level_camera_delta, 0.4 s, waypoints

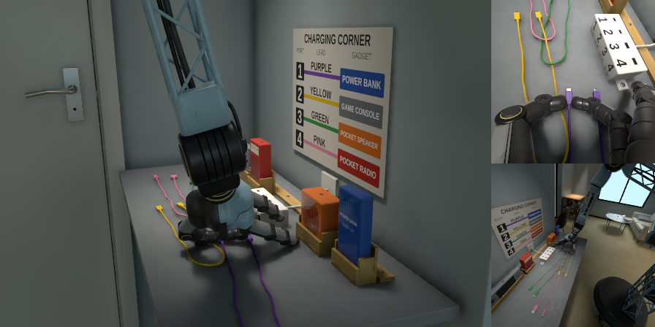R -47 384 864, 2 77 64, 99 -9 8, 6, tips 0 -22 157, 30 108 169, 0 7 160, -30 124 157. Camera 393, -1 27 96, 100 2 0

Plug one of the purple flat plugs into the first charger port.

R501497499500500502494t500509497i500499501m500489493r500493506
